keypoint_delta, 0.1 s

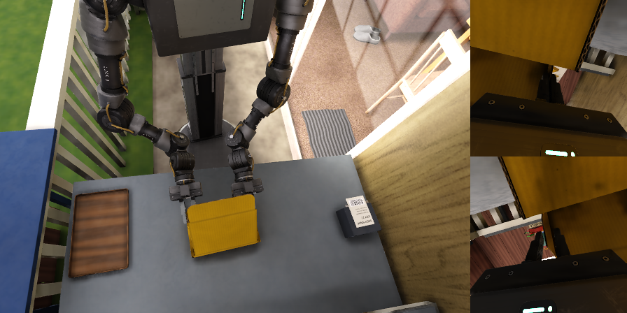R -87 899 150, 19 13 -97, 98 -5 19, 22. L 134 903 169, 22 13 -97, 97 1 23, 2. Base. Camera 1023, 7 91 40, 100 -8 0

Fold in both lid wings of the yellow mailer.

R463482531514499502504492502 L500501499496503499505502501 B500500500
